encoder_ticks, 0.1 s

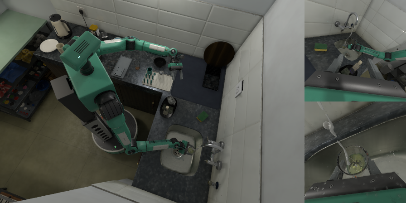R joints -3 26 15 71 -17 -29 -113, 527 -699 791, 60 -60 -54, -78 -59 -20, 59. L joints 71 6 -73 59 -48 64 -58, 645 -177 1173, -32 -88 -35, -93 22 30, 69. Torso joints 802. Base. Camera 79 -659 2223, 24 35 -91, 86 -51 4
2017,2347,2219,2860,1856,1720,760,59,2859,2121,1221,2717,1504,2774,1388,69,802,0,0,2048

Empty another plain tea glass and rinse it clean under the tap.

2004,2394,2155,2860,1837,1705,860,49,2858,2121,1220,2717,1504,2774,1388,69,803,0,0,2048
